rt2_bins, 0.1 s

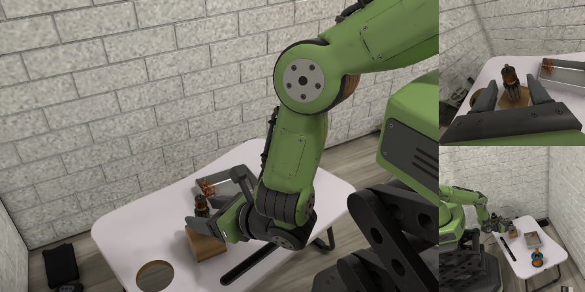R 410 289 374, 82 41 -41, 45 -89 1, 62. Camera -114 444 900, 78 -30 -56, -40 -91 -7

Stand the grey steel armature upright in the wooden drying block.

0 127 127 131 127 132 128 87
